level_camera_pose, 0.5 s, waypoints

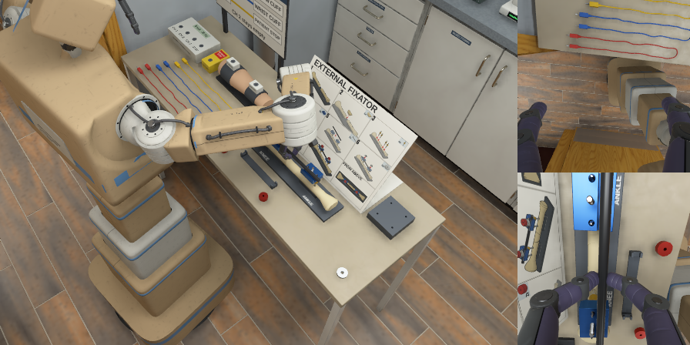R 98 1092 835, 0 100 0, -79 0 -62, 5, tips 0 -12 146, 0 9 146. L -434 889 1213, 0 100 0, 73 0 -69, 126, tips 0 75 146, 0 -74 147. Base. Camera 1215, 0 82 57, 100 0 0
R525773459500600500421500438005t500500500i500500500 L392722553500600500573500431126t500500500i500500500 B500500500

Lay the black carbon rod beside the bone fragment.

R525777459500600500421500438000t500517492i500478487 L391722553500600500573500431126
